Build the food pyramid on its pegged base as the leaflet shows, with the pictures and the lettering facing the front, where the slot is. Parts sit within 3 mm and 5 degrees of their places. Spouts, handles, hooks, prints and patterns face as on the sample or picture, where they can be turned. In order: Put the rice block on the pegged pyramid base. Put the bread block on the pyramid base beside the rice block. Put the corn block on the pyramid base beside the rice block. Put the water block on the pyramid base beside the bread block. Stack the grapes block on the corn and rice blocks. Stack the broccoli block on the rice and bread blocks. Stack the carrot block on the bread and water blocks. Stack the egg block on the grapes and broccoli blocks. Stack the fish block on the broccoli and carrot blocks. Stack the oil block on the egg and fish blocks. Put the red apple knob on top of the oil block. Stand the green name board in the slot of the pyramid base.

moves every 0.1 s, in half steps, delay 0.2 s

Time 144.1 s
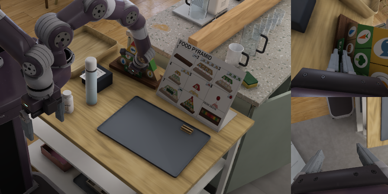C541 R447718456499600500567501574094e391625476 L509810649477580555553462576012e497703596

hold
hold
hold
hold
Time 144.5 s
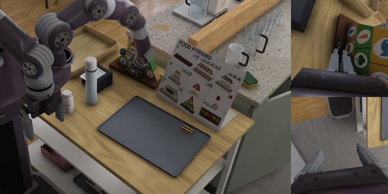C541 R447718456499600500567501574094e391625476 L509810649478580555553462576012e497703596

hold
hold
hold
L494476494500500500506
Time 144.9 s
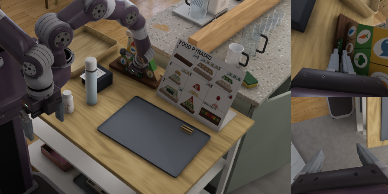C541 R447718456499600500567501574094e391625476 L509810649478580555553462576012e497703596

L492454483497502501500
L485440453482508498500
L475434426464514494500
L466424422452518494500
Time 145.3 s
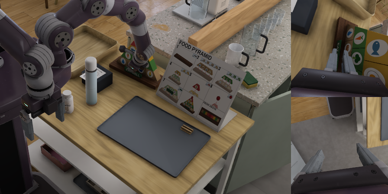C541 R448718456499600500567501574094e391625476 L508802644479583552555466577018e496692595

L461412438448518496500
L461406476455514496500
L464408508467508496500
L471428520482504498500
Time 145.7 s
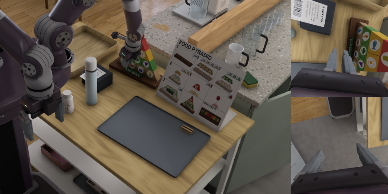C541 R447718456499600500567501574094e391625476 L501787632487596526563488577018e490672597

L479448518
L489472510
hold
hold
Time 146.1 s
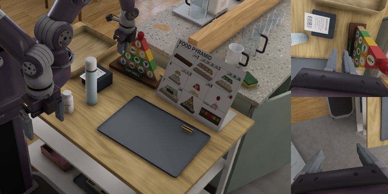C541 R447717456499600500567501574094e391625476 L496773636489598515565495576018e481657601

L498498499
hold
hold
hold
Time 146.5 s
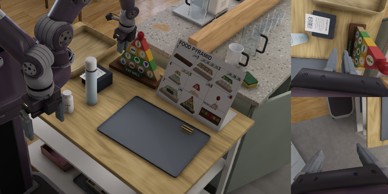C541 R447718456499600500567501574094e391625476 L496773636489598515565496576018e481656601

hold
hold
hold
hold
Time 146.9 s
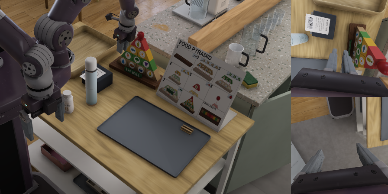C541 R447718456499600500567501574094e391625476 L495773636489598515565496576018e481656601

hold
hold
hold
hold
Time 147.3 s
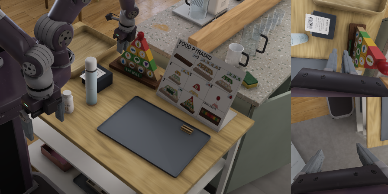C541 R447718456499600500567501574094e391625476 L496773636489598515565496576018e481656601

done
